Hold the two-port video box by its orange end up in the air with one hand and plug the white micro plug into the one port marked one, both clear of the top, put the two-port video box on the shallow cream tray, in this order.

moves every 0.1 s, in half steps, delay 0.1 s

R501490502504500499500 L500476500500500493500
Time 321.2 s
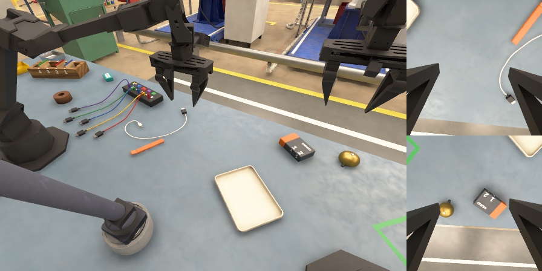C543 R569559331500600498410501545066 L487573361498600500411498545066

R500498507503496500500 L500476500500528493500
R499512516500490500500 L500476500498572494500
R496528525498482501500 L500476500498612494500
R495536531498478501500 L500476500498632494497
R493538539501474502500 L500476500498638494500
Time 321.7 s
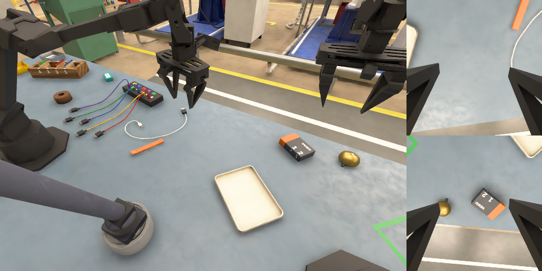C543 R569563334500600497408501538066 L487573361498600500446499584065

R494538546504472502500 L501476502498638494492
R494540551504468502500 L490478510499612488500
R494542553503468500500 L472484522497574478494
R494544553503468500500 L451490537492538469500
R494542558504468499500 L434496552488522459495
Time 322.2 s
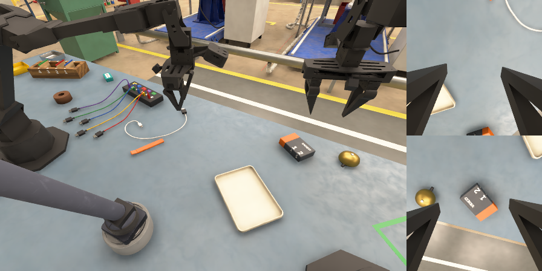C543 R569573342499600496402500519066 L483576362502600498517502599051

R496542560504466499500 L425512560486516456500
R496540560504466499500 L422526563485516454494
R496540560503466500500 L420532559486516453500
R496540560503468500500 L418534558486518453494
R494542561503468500500 L417534556486516453500
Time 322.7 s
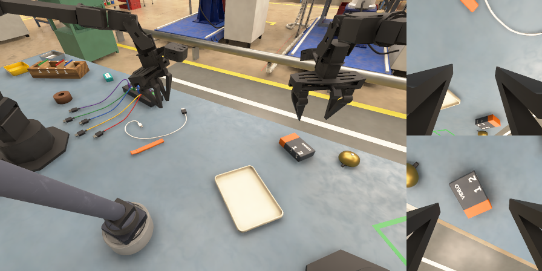C543 R569584352500600494400500496066 L468585374527595485533506594034

R493542559503468500500 L417536556485516454495
R490542559504468499500 L417536559485514454500
R490540559504468499500 L417538559482514454496
R491540556504468499500 L417542559482512457500
R491538550503470500500 L417548556478512459500
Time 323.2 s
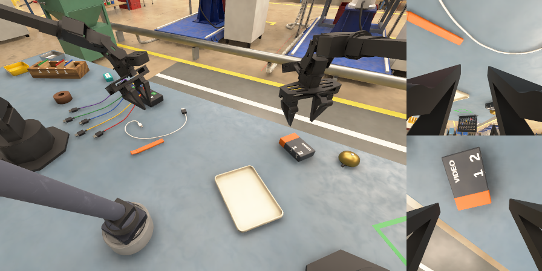C543 R568595362501600493403499475066 L451596385548582469550504587025

R492540537503474500500 L427552549478510462500
R495546523501480502500 L438558541478510466500
R496542515500484500500 L458556530483506473500
R496536508 L478552518488504479500
R498524504502492499500 L493540507
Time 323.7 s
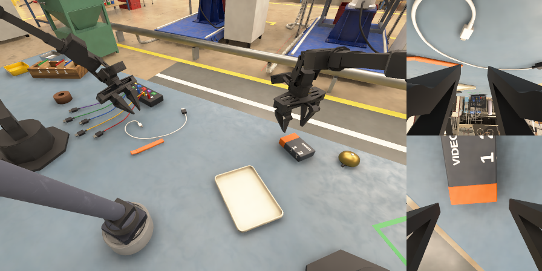C543 R568605366502600492407498463066 L439608394561566456558502582025

L500524503
R495500503
hold
L501498504500498497500
R498502501503498500500 L502500499
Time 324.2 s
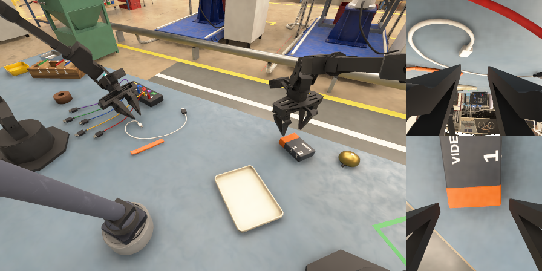C543 R568608366502600492408499461066 L439611393562564454558502581025

R503514498501500502500 L504508488499500498500
R505526497 L504516482499502498500
R506534498501502502500 L505522477
R507536500 L505524477
R507534500503504500500 L505522479500502500500
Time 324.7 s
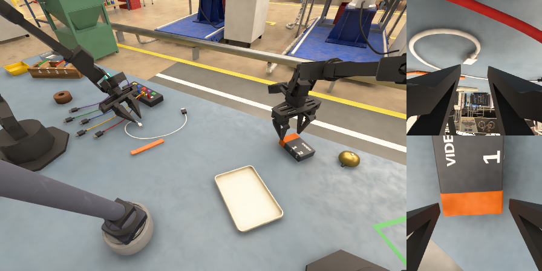C543 R568613365501600492408498461066 L439615391562563453559502581025

R506524501 L504516485
L505508489
hold
hold
R505494504503502500460 L503500493500502500474
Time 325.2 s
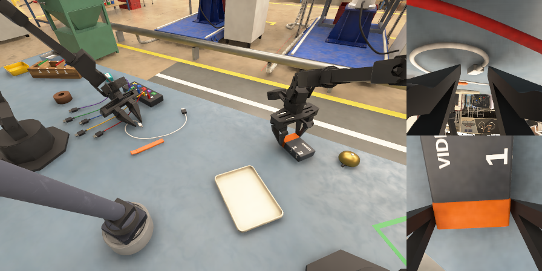C543 R569617365501600492408498462066 L439617390562563453558503581026

R505494504503502500460
R505494504502502499460
R504494502502502499490
R504492502502502499490 L501500494502502499500
R496470508506502501490 L508480497502502496500
R482434516510500500500 L514446502504502492500
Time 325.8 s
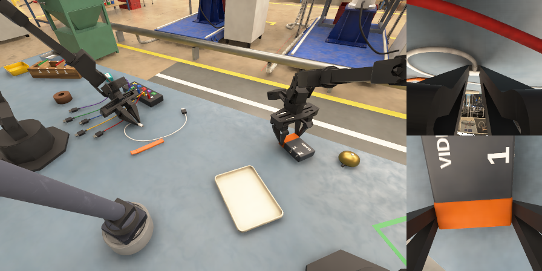C543 R569617365501600492408498462060 L439617390562563453558503581010

R464404515511502502500 L523416501506502491500
R443380516515504504500 L529394499507502493500
R439390514515532504500 L545394488509502496500
R455418512513574501500 L564402472511502502500
R452440505508592501500 L585422457513504505500
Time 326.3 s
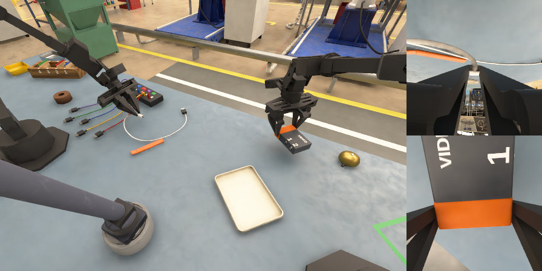C543 R561606365499600493402498479060 L444603388562564455557503582010

R428448495507580507500 L601444448514504510500
R395446491509558513500 L611454446515504511500
R369444488513544518500 L613454445515504511500
R360448486512540521500 L614454443515504511500
R363448487513540522500 L613452442515506511500
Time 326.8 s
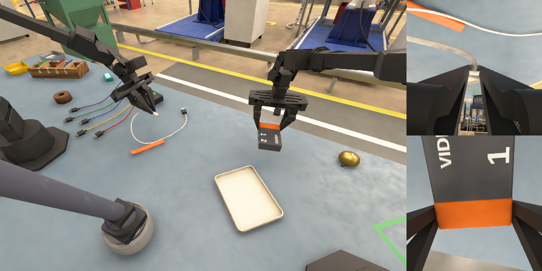C543 R543601362491599496404492526060 L463596376553574459558504581010

R369448488513540522500 L613452442514504510500
R370446489513540522500 L612452443516504508500
R376442495513536522500 L601456445513504505500
R385436501515532521500 L590464451512504504500
R403436505517526520500 L576472458
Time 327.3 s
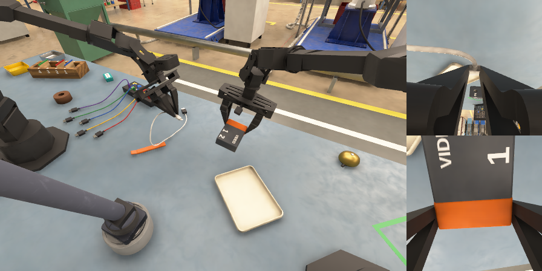C543 R519598360479598504417480551060 L482590365545582464559503581010

R422436511517522517500 L562480466
R445446512515516514500 L545482478
R469458512511510509500 L527482490
R484464512509504506500 L518478497501498494500
hold
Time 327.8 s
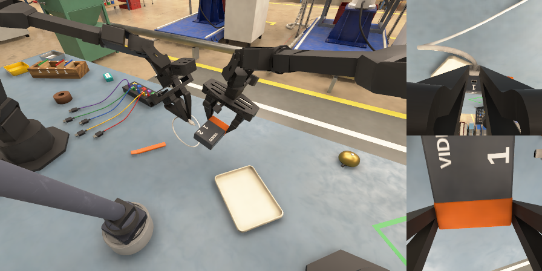C543 R510595360475596509424475559060 L489591361544583465560502580010

hold
R491466509
hold
L514476495501500492500
L519478489503502493500
L524476485504502492500
L528476480
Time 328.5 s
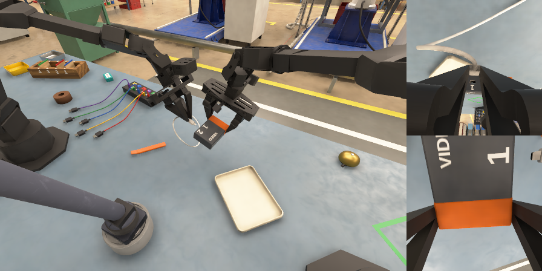C543 R510595360475596509424474559060 L490591361544583466559501580010

L527474483504502492500
L527474486504502492500
hold
L515474494503500493500
L512474496
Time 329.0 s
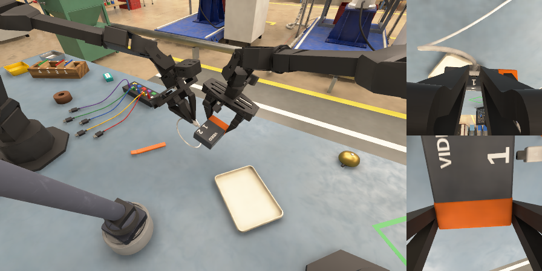C543 R510595360475596509424474559060 L492590359544584468560499580010

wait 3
R491466509 L511472495500500493500
R491466511509502506500 L513472494
R489466513 L513472494499500491500
R489466513510502507500
R488466511 L513472494
R488466511510502507500 L513474494
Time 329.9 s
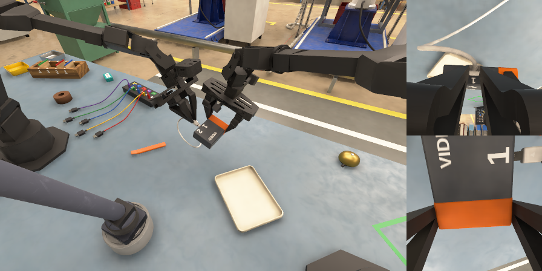C543 R510595360474596510424473559060 L493590359545583468560499580010

R487464509509502509500 L513474491
R484464509 L512474486499502491500
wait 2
R479462508507504510500 L514476475497502492500
R473458507509504513500 L517476461495504493500
R466456507509506516500 L518476453494506495500
R460452506508506519500 L520476442
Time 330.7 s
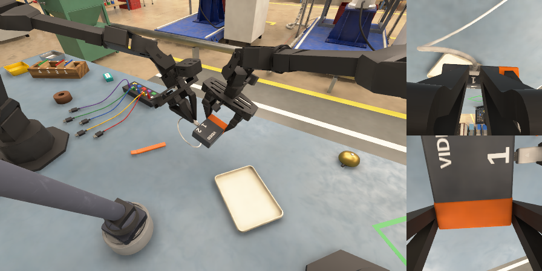C543 R510595361473596510425472560060 L493590359545583468560499580010

R453450506509506520500 L521476433493508493500
R447446505511506522500 L522476423493510493500
R440442506510508525500 L522476413491512491500
R436440506 L521476409491514491500
R436438506512506524500 L522474406
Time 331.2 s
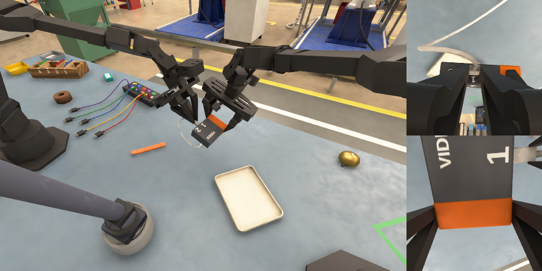C543 R509595361471595510427471562060 L494590358544583466560501580010

R437440505 L519474413
R453448506513502515500 L515474435497510492500
R473456507512498506500 L511474460501508492500
R491466509512496499500 L510474483505506494500
R507472510511492495500 L508474504508504494500
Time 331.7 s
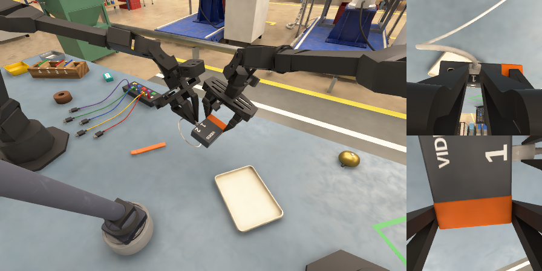C543 R509595361470595510427471562060 L494590358544583466560501580010

R515476511510492493500 L507472517508502494500
R521478512509494491500 L507472524507498493500
R523480511 L506472525
hold
hold
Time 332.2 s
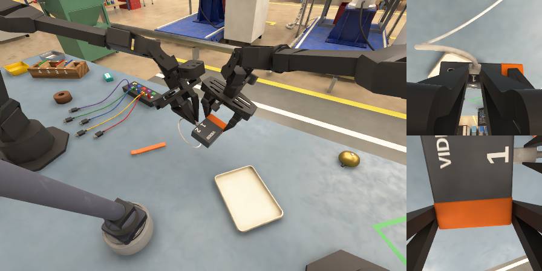C543 R509594361473596511425472559060 L494590358544584468562498579010

L503472522503498493516
hold
hold
hold
L505466504
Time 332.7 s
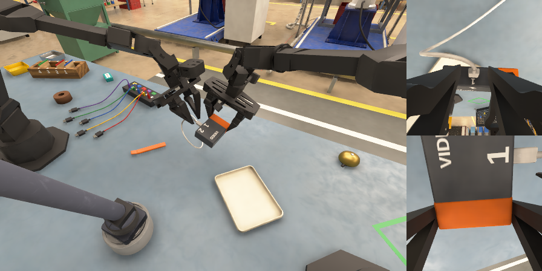C543 R511595361476596511423474559060 L494590360544584469561497579026

L506442501500500490500
R501478504 L502416499499500488500
R497476490505504504500 L488402504
R498476472503512505500 L470398516500498490500
R506478454501518504500 L449404536501498492500
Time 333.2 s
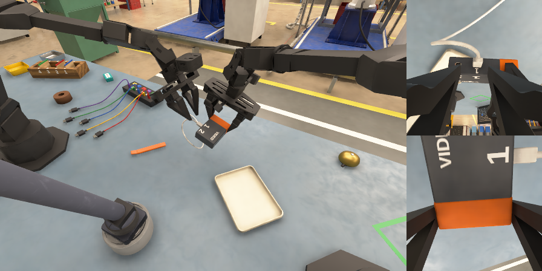C543 R512596360476597510425475561060 L492583359544584468562497578026

R516480440500524503500 L432414553501498494500
R531488426496528498500 L424422562
R543496418495532496500 L425426560
R546500413494532495500 L435434551
R550504411494534495500 L448442537
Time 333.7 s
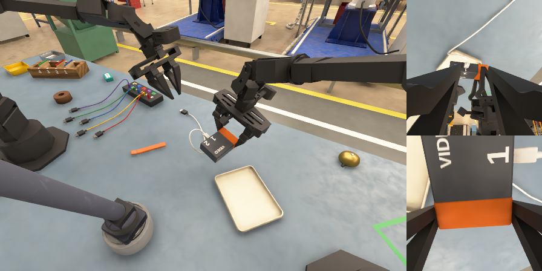C543 R519598345481598508439482577060 L479573370544584469561497579026

R550506411491534494500 L465454523
R552508411491536494500
R556512413491536494500
R556516416491536494500
R552520424494532495500
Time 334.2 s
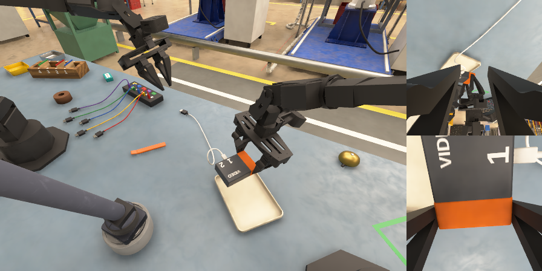C543 R530604326488599502459493591060 L475571373544584468561498579026

R545526439494528495500
R531534461495518496500
R518538480496510498500
R508528494
R502518499
